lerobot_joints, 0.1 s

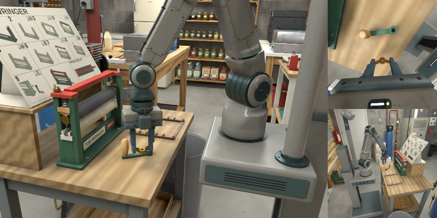R joints -46 18 -12 134 9 29 84, 348 207 74, 0 1 -100, -84 -54 0, 41. Torso joints 467. Base. Camera 92 895 461, 25 -91 -34, -96 -27 2
{"j1.pos": -46.2, "j2.pos": 18.2, "j3.pos": -12.0, "j4.pos": 133.5, "j5.pos": 8.5, "j6.pos": 28.7, "j7.pos": 84.4, "grip.pos": 37, "t1.pos": 466.6, "forward.pos": 0.0, "left.pos": 0.0, "turn_left.pos": 0.0}

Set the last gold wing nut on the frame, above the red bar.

{"j1.pos": -36.8, "j2.pos": 13.0, "j3.pos": -10.4, "j4.pos": 130.8, "j5.pos": 4.6, "j6.pos": 36.5, "j7.pos": 62.0, "grip.pos": 33, "t1.pos": 466.5, "forward.pos": 0.1, "left.pos": 0.0, "turn_left.pos": 0.0}
